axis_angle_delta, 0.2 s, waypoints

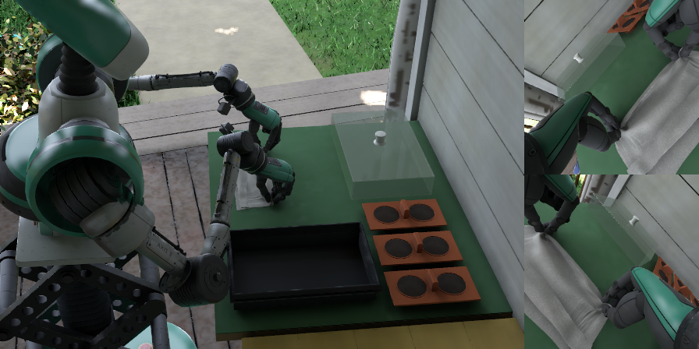R 449 80 815, 0 1 -100, 98 21 0, 0, tips 15 30 123, 23 44 123, 4 44 123, -10 40 59, -21 40 53. L 470 276 816, 0 0 -100, -91 41 0, 0, tips 16 -32 124, 22 -45 124, 7 -44 124, -10 -42 56, -22 -41 51. Base. Camera 155 -1150 1856, 17 77 -61, 98 -21 -1

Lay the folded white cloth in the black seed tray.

right position: -0.2 -0.1 2.0; rotation: -0.42 -0.90 0.10 0.2; thumb: 0.1 1.3 -0.4; index: -0.2 -0.5 -0.2; middle: 0.1 -0.4 -0.2; ring: 0.0 0.1 -0.1; little: 0.0 0.1 -0.1
left position: -0.2 0.0 1.9; rotation: -0.99 0.15 0.05 0.1; gripper: 0.0; thumb: 0.1 -1.6 -0.5; index: -0.2 0.6 -0.3; middle: -0.2 0.5 -0.3; ring: 0.0 -0.1 -0.1; little: 0.0 0.0 0.0
